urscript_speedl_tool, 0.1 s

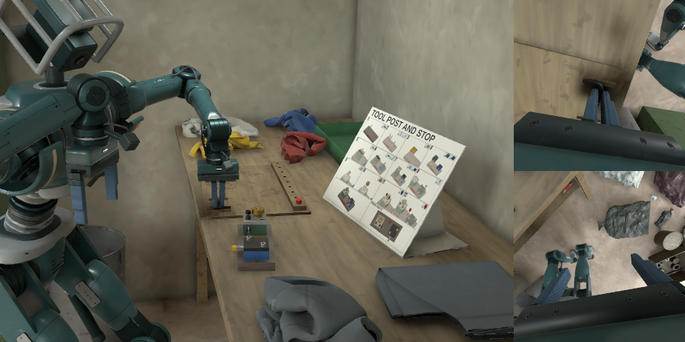R -290 460 1147, 0 100 0, -25 0 -97, 110. L -104 691 1743, 0 100 1, -99 0 -14, 7. Base. Camera 1519, 0 32 95, 100 0 0

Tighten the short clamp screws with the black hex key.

speedl(in_tool([0.000, 0.000, 0.000, 0.00, 0.00, 0.00]), a=5) # right
rq_move(0) # right
speedl(in_tool([-0.007, 0.023, 0.012, 0.00, 0.00, 0.00]), a=5) # left
rq_move(237) # left
set_base([0.000, 0.000, 0.00])
